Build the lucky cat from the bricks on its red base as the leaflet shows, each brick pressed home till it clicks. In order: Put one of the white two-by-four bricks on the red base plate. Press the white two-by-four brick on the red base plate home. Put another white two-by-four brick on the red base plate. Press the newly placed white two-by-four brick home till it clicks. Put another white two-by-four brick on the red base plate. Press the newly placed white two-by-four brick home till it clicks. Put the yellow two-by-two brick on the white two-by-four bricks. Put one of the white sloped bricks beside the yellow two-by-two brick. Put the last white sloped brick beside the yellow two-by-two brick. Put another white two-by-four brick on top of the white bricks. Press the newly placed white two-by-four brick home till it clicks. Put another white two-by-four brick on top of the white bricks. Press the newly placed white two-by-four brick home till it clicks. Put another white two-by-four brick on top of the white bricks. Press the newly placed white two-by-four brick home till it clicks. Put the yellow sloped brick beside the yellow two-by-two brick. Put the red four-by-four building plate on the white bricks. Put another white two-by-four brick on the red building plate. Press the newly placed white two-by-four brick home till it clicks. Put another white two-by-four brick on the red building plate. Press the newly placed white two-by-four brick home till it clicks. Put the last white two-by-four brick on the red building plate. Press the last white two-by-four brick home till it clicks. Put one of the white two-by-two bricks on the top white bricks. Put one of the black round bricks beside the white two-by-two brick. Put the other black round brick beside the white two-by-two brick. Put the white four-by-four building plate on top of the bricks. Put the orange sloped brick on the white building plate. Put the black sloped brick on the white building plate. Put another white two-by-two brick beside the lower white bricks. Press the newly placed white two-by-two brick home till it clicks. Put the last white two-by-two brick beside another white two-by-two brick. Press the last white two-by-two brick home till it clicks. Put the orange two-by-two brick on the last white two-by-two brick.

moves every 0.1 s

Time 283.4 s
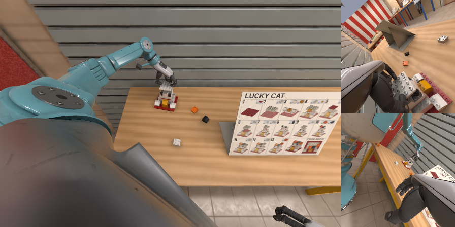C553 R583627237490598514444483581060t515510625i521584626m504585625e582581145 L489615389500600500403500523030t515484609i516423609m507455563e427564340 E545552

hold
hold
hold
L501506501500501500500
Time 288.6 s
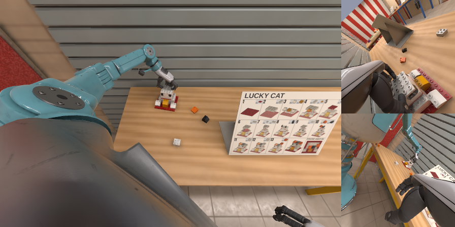C553 R583627237490598515444482581060t515510625i521584626m504585625e582581146 L490623390499600502403499524030t515483607i516422607m507455563e430567340 E545552

L496523496
L496525496
L496525495499501505500
L496524495499501507500
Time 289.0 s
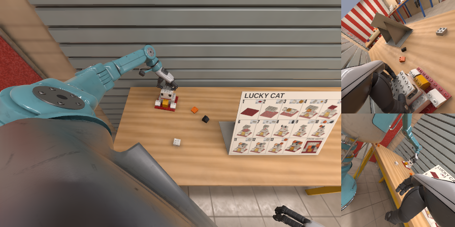C553 R583627237490598515444482581060t515510625i521584626m504585625e582581146 L490624391497600503403496523030t515484607i516422606m507455563e431568340 E545552

L496523495498501504500
L495522496498501499500
L496517497498501498500
L497512498
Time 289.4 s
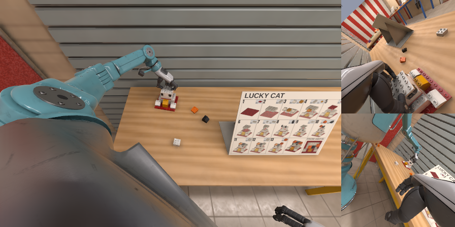C553 R583627237490598515444482581060t515510625i521584626m504585625e582581146 L490624390500600502403500523029t515483607i516421607m507455563e430568340 E545552

L499506499498501500500
L499502500
L500500501499501500500
L500499501
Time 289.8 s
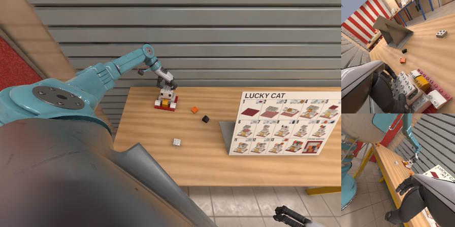C553 R583627237490598514444483581060t515510625i521584626m504585625e582581145 L490623390500600500403500525030t516484608i516423609m507455563e431568339 E545552

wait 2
L500499500t501493499i501507498
Lt500496501i500504500m500500502
L500498500t500501504i500499504m500501507
Lt499504505i499496505m500500508
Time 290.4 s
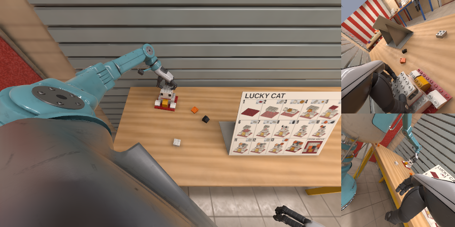C553 R583627237490598514444483581060t515510625i521584626m504585625e582581145 L490623390500600500403500525029t516484609i516423610m507456565e431567339 E545552

L501497500t499505504i500494505
L500496500t498506503i499492504m499500505
L500492500t500505502i500493503
L500486500t501502501i500498501m500501503
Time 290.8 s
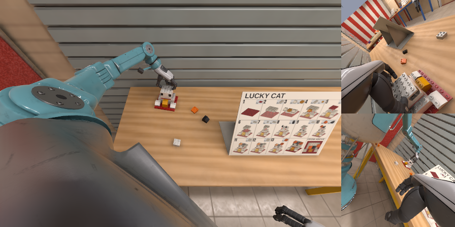C553 R583627237490598514444483581060t515510625i521584626m504585625e582581145 L490621390500600500403500525039t514489614i515415616m506456573e430567340 E545552

L500485500t501500500i500501499
L500487500
L500493500
L500497500
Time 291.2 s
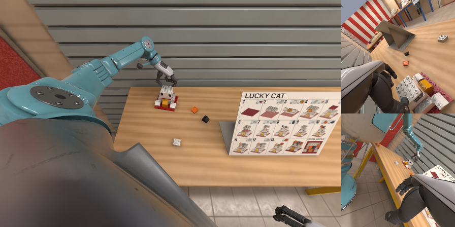C553 R583627237490598514444483581060t515510625i521584626m504585625e582581145 L490615390500600500403500525038t515489614i515416615m506457574e429565340 E545552

L500500500
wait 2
Lt500502502i500497503
Lt503509507i499490508
Lt499516509i500483509
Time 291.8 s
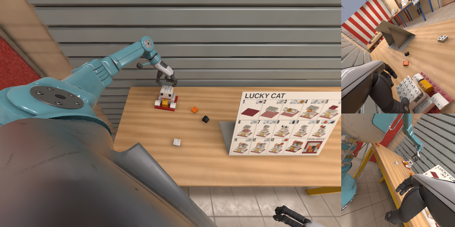C553 R583627237490598514444483581060t515510625i521584626m504585625e582581145 L490615390500600500403500525043t516492616i515412618m506457574e429565340 E545552

Lt499519507i500482505
Lt497514503i501489502
Lt500508500
hold
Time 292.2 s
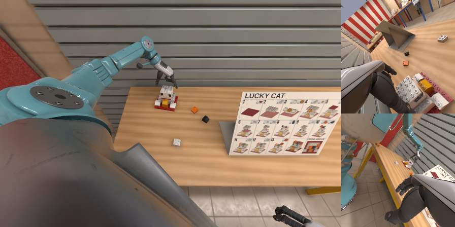C553 R583627237490598514444483581060t515510625i521584626m504585625e582581145 L490615390500600500403500525071t514511623i515394624m506457574e429565340 E545552

hold
hold
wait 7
L500494496500502500500t500491501i500505501
L501487491500505500500t500485501i500511501
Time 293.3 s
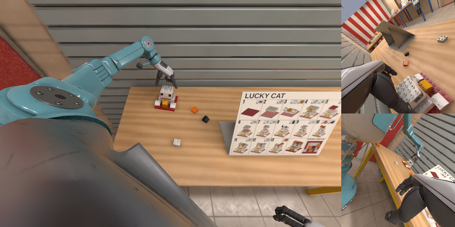C553 R583627237490598514444483581060t515510625i521584626m504585625e582581145 L490614389500600500403500526069t515511623i515398625m506457574e429564340 E545552

L501485483500513500500t500484501i500512501
L501488476500521500500t500487500e498494502
L502492471500527500500t500487500i500508499
L502495469500529500500t500493500i500509499
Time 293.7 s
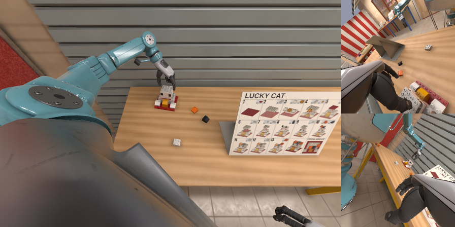C553 R583627237490598514444483581060t515510625i521584626m504585625e582581145 L490609380500600501414500551044t515493624i515411626m506457574e428562340 E545552

L502499471499527500500t500494500i500510500
L502504475499523501500t500496500i500505500
L502508482499515501500i500505500
L501510489500507500500t500497500
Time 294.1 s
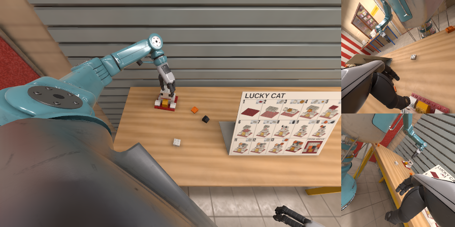C553 R583627237490598514444483581060t515510625i521584626m504585625e582581145 L491610369500600500435500576033t515486624i515420625m506457574e429564340 E545552

L500507495t500499500
Lt500494499i500507499m500500498
Lt499500500i500501500m499500500
Lt500494500i500506500m500500499
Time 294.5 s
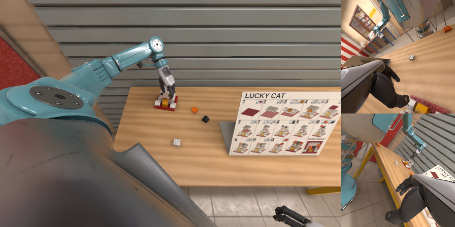C553 R583627237490598514444483581060t515510625i521584626m504585625e582581145 L491612368500600500437500577026t515482624i515426625m506456573e429564340 E545552

Lt500501501i500497501m500500501 B501499500
Lt500501500 B506494500
B515485501
B526474501
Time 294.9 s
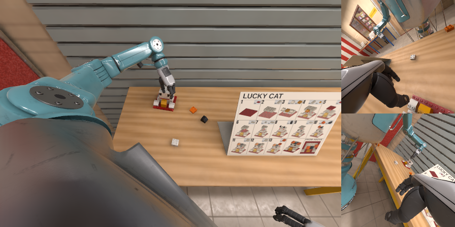C553 R583626237491599514444483581060t515510625i521584626m504585625e583581145 L492612368501600500437500577028t515483624i515423626m506457574e430565340 E545552

B534466501
B538462501
B539461501
B536464501
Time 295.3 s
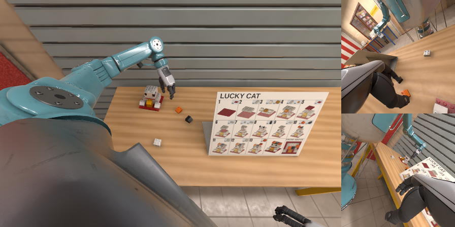C553 R583627237490598514444483581060t515510625i521584626m504585625e582581145 L491612368500600500437500577029t515484624i515423626m506456574e429565340 E545552

B530470501
B521479500
B511490500
hold
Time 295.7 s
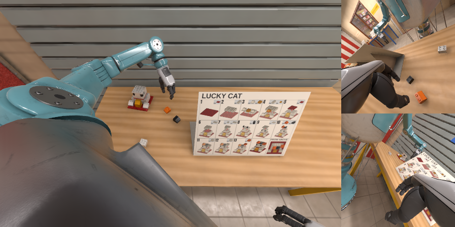C553 R582627237490598514444482581060t515510625i521584626m504585625e581581145 L491612368500600500437500577029t515484624i515423626m506456574e428564340 E545552

hold
hold
hold
hold
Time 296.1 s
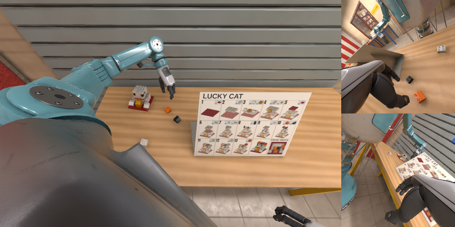C553 R583627237490598514444483581060t515510625i521584626m504585625e582581145 L491612368500600500437500577029t515484624i515423626m506456574e429565340 E545552

hold
L500501500
L500508500
L500517500
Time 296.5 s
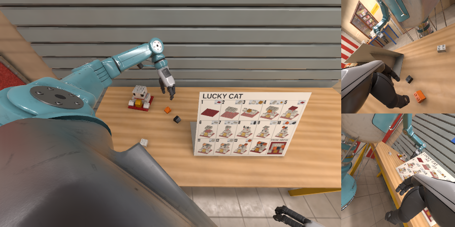C553 R583627237490598514444483581060t515510625i521584626m504585625e582581145 L491614368500600500437500577029t515484624i515423626m506456574e429565340 E545552

L499528500
L499536499500501500500
L500540499
L500538500500501500500
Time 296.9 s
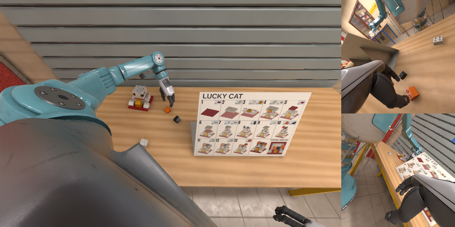C553 R583627237490598514444483581060t515510625i521584626m504585625e582581145 L491629368500600500437500578029t515484624i515423626m506456574e432570338 E545552

L500532500
L500526500
L500520500
L500515500
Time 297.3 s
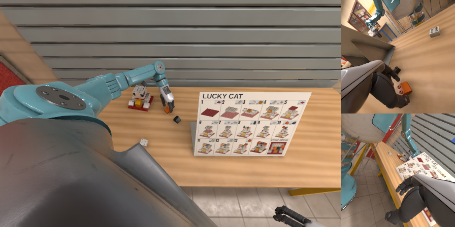C553 R583627237490598514444483581060t515510625i521584626m504585625e582581145 L491640368500600500438500578029t515484624i515423626m506456574e436575337 E545552

L500508500
hold
L500500500
hold
Lt500497500i500504499
Lt500491500i500510499
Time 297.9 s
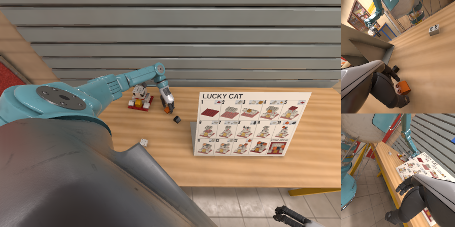C553 R583627237490598514444483581060t515510625i521584626m504585625e582581145 L491641368500600500438500578027t515483624i515425625m506456574e437576337 E545552

Lt500488500i500513500
Lt500489500i500511500
Lt500490500i500510500
Lt500499499i500502499
Lt501495498i501506498m500500497
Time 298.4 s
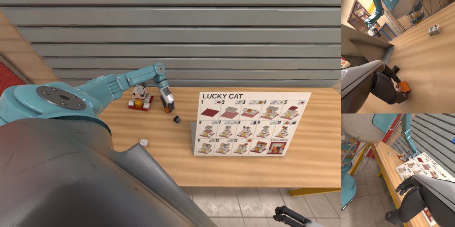C553 R583627237490598514444483581060t515510625i521584626m504585625e582581145 L491641368500600500438500578016t515475625i515433626m506456574e436576337 E545552

Lt501493497i502508497
L500499500m500500497
L500491500t501489498i501510498m500500497
L500481501500499500500i501509498m500500497
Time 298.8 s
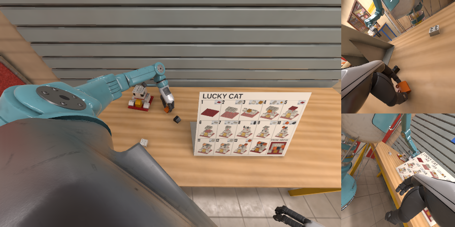C553 R583627237490598514444483581060t515510625i521584626m504585625e582581145 L491640368500600500438500578015t515476624i516434625m506456571e436575337 E545552

L502473505500494500500m500500497
L505470510500488500500
L507472516500478500500t501491498m500500497
L509477519499469500500e485488501
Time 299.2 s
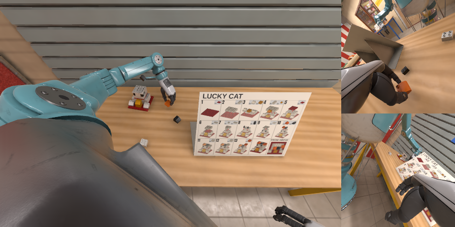C553 R583627237490598514444483581060t515510625i521584626m504585625e582581145 L493628372500600500424500565015t515475624i516433625m507456568e432571338 E545552

L509481519499464500500
L508483518500463500500m500500497
L508484518501464499500
L508485518501464499500
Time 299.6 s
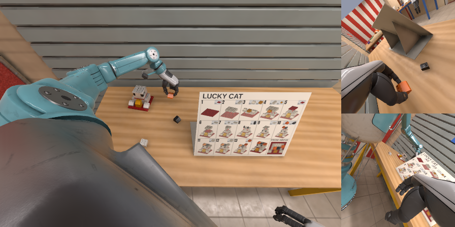C553 R583627237490598514444483581060t515510625i521584626m504585625e582581145 L496620380500600500402500518015t515475624i516433625m507456564e424567337 E545552

L509486518500463500500m500499498
L509486518500463500500
L509486518500464499500
L508487518500464499500
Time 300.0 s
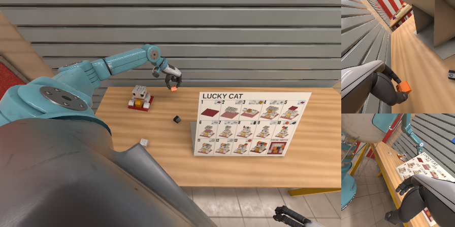C553 R583627237490598514444483581060t515510625i521584626m504585625e582581145 L500614388500600500406500465016t515475624i516433625m507455562e421563337 E545552

L508488518500463499500
L509489518500463500500
L509490518500466500500
L508493516501471500500
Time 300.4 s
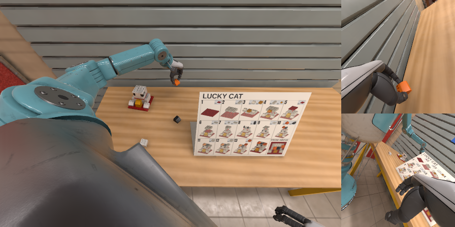C553 R583627237490598514444483581060t515510625i521584626m504585625e582581145 L504609396500600500436500423016t515475624i516433625m507455562e426565339 E545552

L506498513501480500500
L504503509500489500500
L502504505500495500500
hold
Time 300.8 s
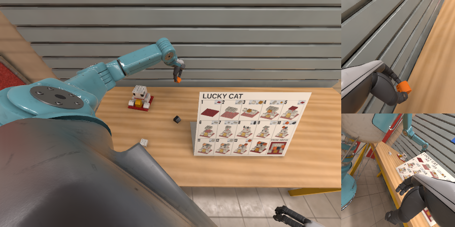C553 R583627237490598514444483581060t515510625i521584626m504585625e582581145 L506610400500600500453500412016t515475624i516433625m507455562e432567340 E545552

hold
hold
B497501505
B490502518
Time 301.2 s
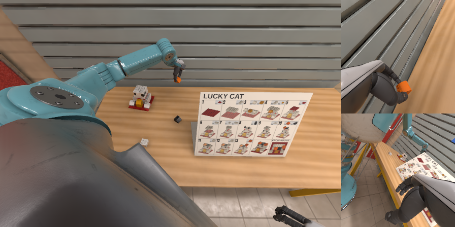C553 R582627237490598514444483581060t515510625i521584626m504585625e581581145 L506610400500600500453500412016t515475624i516433625m507455562e433567340 E545552

B482502536
B475503550
B471503557
B471503557
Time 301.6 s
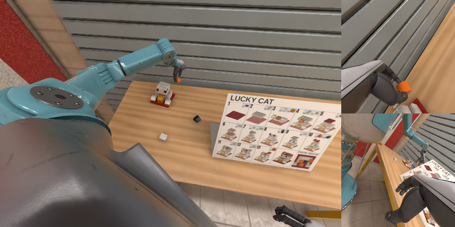C553 R583627237490599514444483581060t515510625i521584626m504585625e582581144 L506610400500600500453500412016t515475624i516433625m507455562e436567342 E545552

B475503550
B482502536
B491501518
L502500500
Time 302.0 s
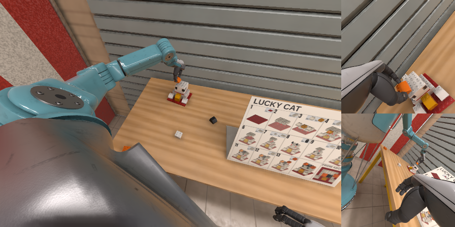C553 R583627237490599514444483581060t515510625i521584626m504585625e582581145 L506610400501600500453501412016t515475624i516433625m507455562e432567340 E545552

hold
hold
hold
hold
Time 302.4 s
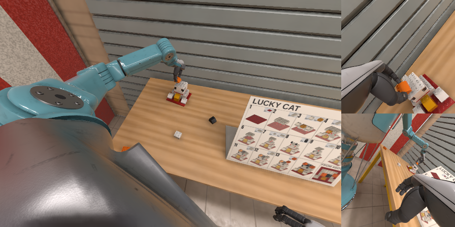C553 R583627237490598514444483581060t515510625i521584626m504585625e582581145 L506610400500600500453500412016t515475624i516433625m507455562e432567340 E545552

hold
L500505500
L500510500500501500500
L501513500
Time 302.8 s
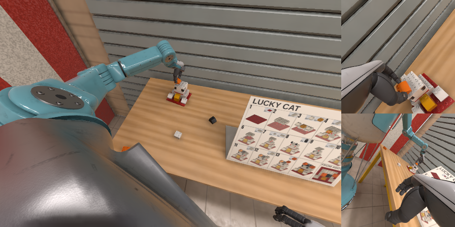C553 R583627237490598514444483581060t515510625i521584626m504585625e582581145 L506612400500600500453500412016t515475624i516433625m507455562e432568340 E545552

L501512500
L500509500
L500506500
L500503500
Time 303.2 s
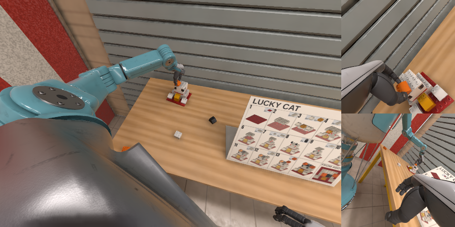C553 R583627237490598514444483581060t515510625i521584626m504585625e582581145 L506616400500600500452500412016t515475624i516433625m507455562e433569339 E545552

L501502499
L501501500
L501501502
L499501502
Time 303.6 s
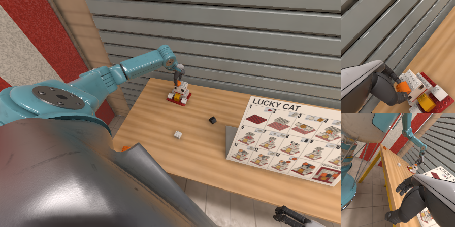C553 R583627237490598514444483581060t515510625i521584626m504585625e582581145 L506616400500600500452500412016t515475624i515433625m507455562e433570339 E545552

L498501501
L498500499
L499501498
L500501498
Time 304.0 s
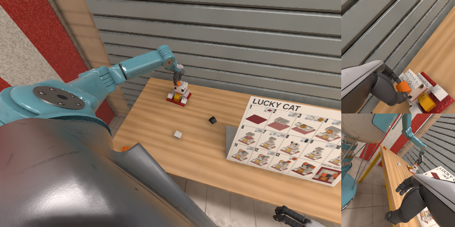C553 R583627237490598514444483581060t515510625i521584626m504585625e582581145 L506616400500600500452500412016t516475624i515433625m507455562e432570339 E545552

L502500499
hold
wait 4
L501500500
hold
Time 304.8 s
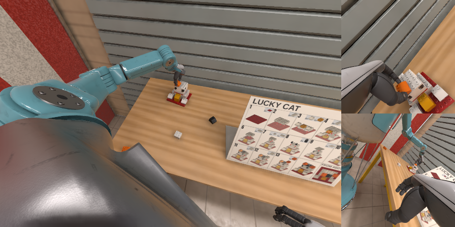C553 R583627237490598514444483581060t515510625i521584626m504585625e582581145 L506616399500600500452500412016t516475624i515433625m507455562e433570339 E545552

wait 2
L500501500t500484496i502516495m500500501
L500503500t501476493i503524491
L500505500t502475493i504525491
L499507500
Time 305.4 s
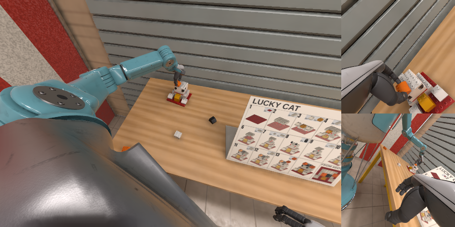C553 R583627237490598514444483581060t515510625i521584626m504585625e582581145 L507616400500600501452501412015t515475624i515435625m507455563e433570339 E545552

L499510499t502475492
L498513498
L499512498
L499510498499501501500
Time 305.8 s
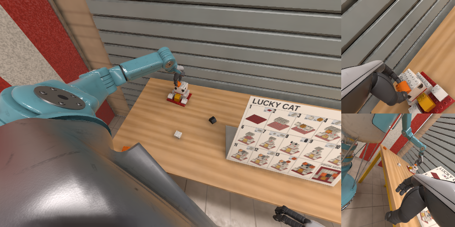C553 R583627237490598514444483581060t515510625i521584626m504585625e582581146 L506617400501600501453502412014t516474624i516434625m507455563e432571339 E545552

L499507499
L500504500
L500503500
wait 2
L500503500t500488497i501513496
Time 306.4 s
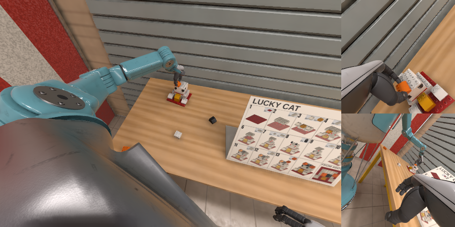C553 R583627237490598514444483581060t515510625i521584626m504585625e582581145 L506617400500600501452501412015t516474624i516434625m507455563e433570339 E545552

L501502500t500499500i500501500
L501501500t500501500i500499500
L500500500t500501500i500498500
L500499500t500501500i500498500
L500496500t500502500i500498500
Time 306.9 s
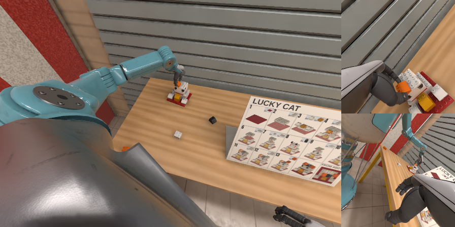C553 R583627237490598514444483581060t515510625i521584626m504585625e582581145 L506617399500600500452500412019t516477624i516432625m507455563e433570339 E545552

L500489500t500508500i500492500m500501504
L498481500500501500500t500507500i500492500m500501507
L491480495500506500500t500505500m500502507
L482485489500513500500m500500506
